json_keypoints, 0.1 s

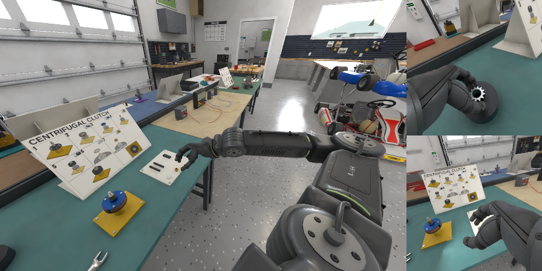R 432 -230 202, 19 72 -67, 97 -26 0, 34, tips 12 16 105, 20 62 105, 5 62 105, -8 34 55, -18 33 50. L 624 324 48, 5 -44 -90, -99 -12 0, 32, tips 13 -15 105, 20 -60 105, 5 -60 105, -8 -34 56, -18 -33 50. Base. Camera 120 -59 545, 63 -55 -55, -66 -75 0
{"right": {"points": [409.2, -315.8, 282.9, 405.7, -223.0, 202.2, 457.7, -236.7, 202.2], "thumb": [12.1, 16.0, 104.5], "index": [20.3, 62.2, 105.1], "middle": [5.0, 62.4, 105.3], "ring": [-8.1, 33.8, 55.3], "little": [-18.0, 32.5, 50.1]}, "left": {"points": [617.1, 376.6, 155.6, 597.5, 321.2, 47.7, 649.5, 327.3, 47.9], "thumb": [12.7, -15.4, 104.5], "index": [19.6, -60.4, 105.5], "middle": [4.9, -60.3, 105.3], "ring": [-8.1, -33.7, 55.8], "little": [-17.8, -32.9, 50.1]}, "base": [0.0, 0.0, 0.000]}

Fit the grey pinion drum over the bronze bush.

{"right": {"points": [409.2, -315.8, 282.8, 405.8, -223.0, 202.2, 457.7, -236.7, 202.1], "thumb": [12.1, 16.1, 104.5], "index": [20.3, 62.8, 105.3], "middle": [5.0, 62.1, 105.1], "ring": [-8.1, 33.8, 55.0], "little": [-17.9, 32.5, 50.2]}, "left": {"points": [617.0, 376.6, 154.9, 606.9, 322.3, 47.1, 639.8, 326.2, 47.1], "thumb": [12.7, -19.5, 104.5], "index": [19.6, -56.9, 105.4], "middle": [4.9, -56.8, 105.3], "ring": [-8.2, -34.5, 55.3], "little": [-17.8, -33.0, 49.3]}}
